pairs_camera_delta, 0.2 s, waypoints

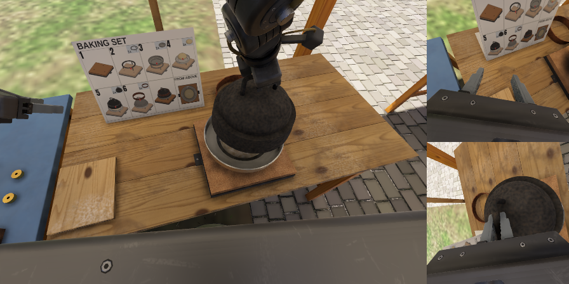R 123 -156 445, 31 7 95, 23 96 -15, 12. L -445 -97 486, 23 -10 97, 93 30 -19, 60. Base. Camera 607, 0 -53 -85

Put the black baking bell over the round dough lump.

R: position x=-18 y=+22 z=-3 rotation rx=-0.1 ry=+0.2 rz=-0.2 grip=-12 | L: position x=+1 y=+1 z=-1 rotation rx=+0.2 ry=-0.3 rz=-0.4 | base forward=+0 left=+0 turn_left=+0.0
